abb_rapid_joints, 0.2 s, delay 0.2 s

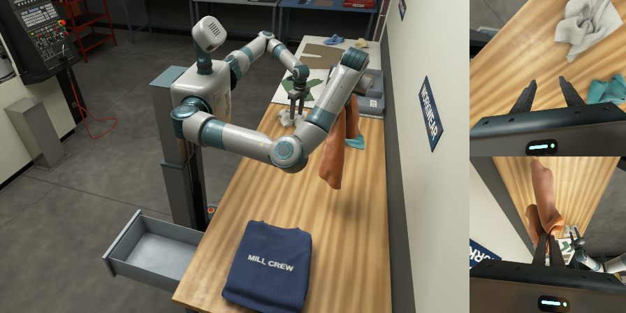R joints 93 20 -49 86 102 -98 -5, 622 3 1353, 2 58 -82, -97 20 12, 8. L joints 110 85 -121 131 83 -80 17, 397 449 987, 0 0 -100, 50 87 0, 60. Torso joints 788. Base. Camera 576 -1112 1941, -26 73 -63, 95 32 -2
T_ROB_R: MoveAbsJ [92.5,20.2,-49.2,85.6,101.9,-98.2,-4.7], vmax, fine, tool0;
T_ROB_R: g_MoveTo 8.3;
T_ROB_L: MoveAbsJ [109.5,84.6,-121.1,130.8,83.3,-79.8,16.6], vmax, fine, tool0;
T_ROB_L: g_MoveTo 60.3;
Set_torso [787.7];
Set_base [0.0,0.0,0.0];

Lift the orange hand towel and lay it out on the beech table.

T_ROB_R: MoveAbsJ [94.5,18.5,-45.2,87.6,104.6,-95.3,-7.9], vmax, fine, tool0;
T_ROB_R: g_MoveTo 4.3;
T_ROB_L: MoveAbsJ [109.5,84.6,-121.2,130.8,83.2,-79.7,16.6], vmax, fine, tool0;
Set_base [0.0,-0.1,0.0];
